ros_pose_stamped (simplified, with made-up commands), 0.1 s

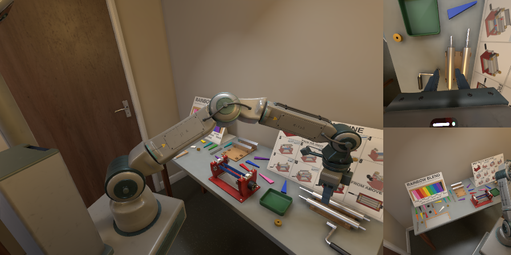R 340 -599 868, -1 1 -100, 91 -41 -2, 39. Base. Camera -248 -415 1371, 82 42 -38, 40 -91 -13
pose: {position: {x: 0.3400, y: -0.5988, z: 0.8685}, orientation: {x: -0.838, y: -0.545, z: 0.001, w: 0.008}}
gripper: {position: 0.0392}
base: {forward: 0.0000, left: 0.0000, turn_left: 0.000}

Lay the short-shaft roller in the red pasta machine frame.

pose: {position: {x: 0.3386, y: -0.6164, z: 0.8480}, orientation: {x: -0.863, y: -0.506, z: 0.000, w: 0.002}}
